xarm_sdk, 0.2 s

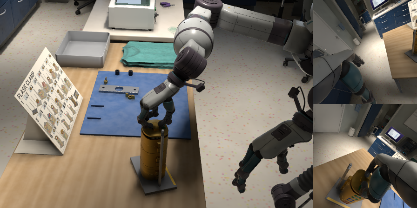R 746 152 223, 2 2 -100, 96 28 3, 8, tips 26 37 134, 26 75 136, 9 56 78. L 476 492 322, 1 0 -100, -92 -39 -1, 119, tips 22 14 152, 30 -130 154, 6 -130 154. Base. Camera 792 1243 1019, -4 -84 -54, -100 2 4
right.set_servo_cartesian([745.6, 152.1, 222.9, 178.5, -0.6, 106.4])
right.set_gripper_position(55)
right.move_thumb(25.8, 37.4, 134.5)
right.move_index(26.4, 74.8, 136.2)
right.move_middle(8.5, 56.0, 78.4)
left.set_servo_cartesian([475.8, 491.6, 321.8, -179.6, -0.3, -67.2])
left.set_gripper_position(850)
left.move_thumb(21.5, 13.7, 151.9)
left.move_index(29.9, -129.6, 153.6)
left.move_middle(5.8, -130.1, 154.5)
base.move(0.0, 0.0, 0.0)

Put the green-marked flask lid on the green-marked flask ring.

right.set_servo_cartesian([745.6, 152.2, 219.9, 178.4, -0.9, 106.4])
right.set_gripper_position(0)
right.move_thumb(27.3, 54.5, 125.4)
right.move_index(29.8, 59.0, 127.5)
right.move_middle(8.5, 56.1, 78.3)
left.set_servo_cartesian([475.5, 491.4, 321.9, -179.6, -0.3, -67.2])
base.move(0.2, -0.1, 0.0)
